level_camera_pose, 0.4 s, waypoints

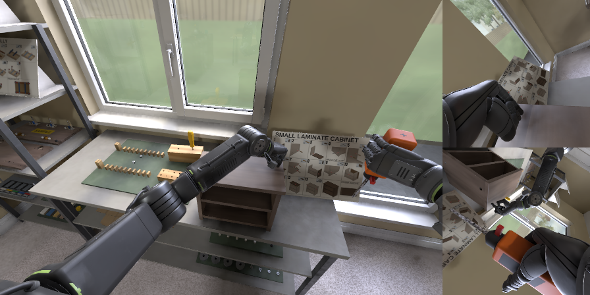R 362 275 329, 44 19 88, -90 4 44, 38, tips 5 3 106, 17 61 109, 3 45 101, -10 45 98, -27 63 93. L 200 463 487, 17 98 11, -82 20 -53, 0, tips 18 -37 67, 14 -40 105, 5 -37 62, -8 -34 56, -19 -32 50. Base. Head 12 38. Camera 1483, 0 62 79, 100 0 0
R591569332544519588410504544038t500500500i500500500m500500500r500500500l500500500 L550616372517598511418520447000t500500500i500500500m500500500r500500500l500500500 B500500500 E500500

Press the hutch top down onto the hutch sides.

R590569332544519588410504544024t498518501i499481497m501489493r501491495l500499500 L550620372i500499500 B501501500
